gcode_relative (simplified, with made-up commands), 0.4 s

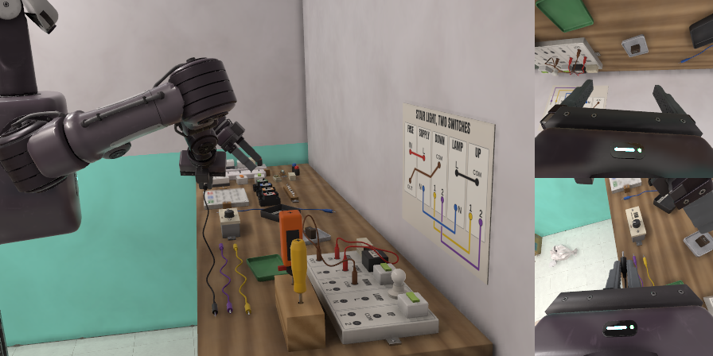R 456 136 214, 20 68 -71, 93 -36 -9, 11. L 611 183 246, 60 -32 -74, 47 88 0, 110. Base. Camera 107 -1182 546, 36 90 -23, 92 -38 -5

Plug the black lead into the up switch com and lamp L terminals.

T1 G91 G1 X-1.3 Y-7.9 Z109.3 A2.2 B18.7 C-21.4 S0.2
